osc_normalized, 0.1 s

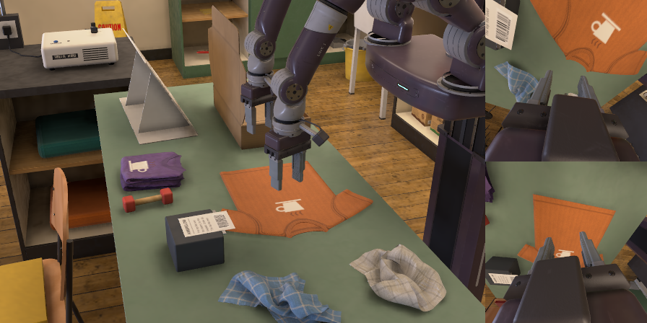R 461 -110 161, -1 0 -100, -93 -35 1, 52. L 489 184 158, -1 0 -100, -94 -35 1, 52. Base. Camera 894 1276 815, -23 -85 -47, -96 27 -1

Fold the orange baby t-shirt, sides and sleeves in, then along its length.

[0.046, -0.032, -0.088, -0.002, 0.000, -0.097, 0.02, 0.025, -0.034, -0.080, 0.005, 0.011, -0.092, 0.00, 0.000, 0.000, 0.000]
